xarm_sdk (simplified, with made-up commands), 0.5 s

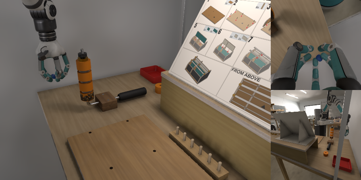R 611 47 91, 0 0 -100, 55 83 0, 31, tips 0 -23 145, 22 -7 145, 15 17 146, -15 19 145, -22 -7 145. Base. Camera -90 -503 455, 85 26 -45, 29 -96 0
arm.set_servo_cartesian([610.6, 47.1, 91.2, -179.9, 0.2, 146.6])
arm.set_gripper_position(165)
arm.move_thumb(0.0, -23.4, 144.9)
arm.move_index(21.8, -7.0, 144.9)
arm.move_middle(14.8, 17.0, 145.5)
arm.move_ring(-15.5, 18.7, 145.3)
arm.move_little(-21.6, -7.1, 144.7)
base.move(0.0, 0.0, 0.0)

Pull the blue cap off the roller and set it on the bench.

arm.set_servo_cartesian([659.6, -24.5, 133.5, -179.9, 0.0, 166.3])
arm.set_gripper_position(147)
arm.move_thumb(0.0, -23.3, 144.9)
arm.move_index(21.5, -6.9, 144.7)
arm.move_middle(12.0, 16.4, 144.8)
arm.move_ring(-13.0, 18.1, 144.5)
arm.move_little(-21.3, -6.9, 144.6)
